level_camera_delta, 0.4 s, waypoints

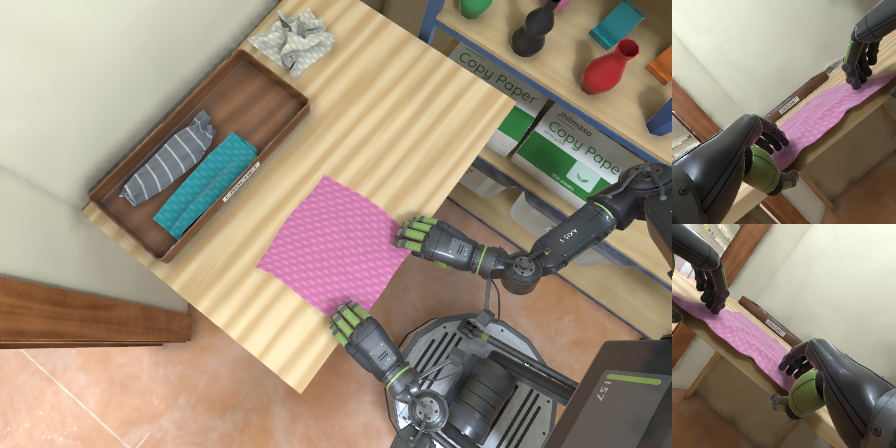R 159 930 192, -55 80 25, -73 -60 32, 37, tips 15 21 124, 21 73 125, 4 73 125, -12 73 122, -27 75 109. L 47 929 48, -39 81 44, 52 59 -62, 39, tips 15 -20 125, 21 -74 125, 4 -74 125, -13 -75 122, -28 -77 109. Base. Camera 933, 1 97 25, 100 -1 0

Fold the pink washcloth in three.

R499506500499500498501t500500500i500500500m500500500r500500500l500500500 L500506500498500499501t500500500i500500500m500500500r500501500l500500500 B500500500
